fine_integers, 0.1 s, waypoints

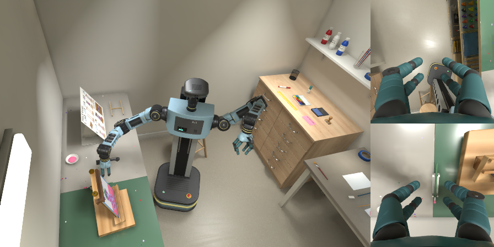R 436 -502 147, 4 -7 -100, 91 42 0, 45, tips 19 -31 131, 19 31 131, -19 30 131, -19 -30 131. L 340 336 455, 31 0 -95, 26 -96 9, 36, tips 19 26 131, 19 -26 131, -19 -26 131, -19 26 131. Base. Camera 1331 -36 1589, -71 1 -70, -11 99 12
43618,-50221,14656,16483,25911,-601,4502,1892,-3071,13139,1857,3051,13094,-1857,3034,13105,-1857,-3041,13141,33955,33605,45531,30304,4159,4777,3556,1868,2608,13082,1857,-2568,13052,-1857,-2568,13147,-1857,2558,13128,0,0,0

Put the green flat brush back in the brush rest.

42986,-49522,15461,16594,26015,-575,4534,1893,-3146,13092,1857,3107,13099,-1857,3075,13099,-1857,-3103,13051,33984,33605,45528,30221,4106,4827,3627,1867,2631,13071,1857,-2680,13052,-1857,-2563,13151,-1857,2631,13036,-4,5,0
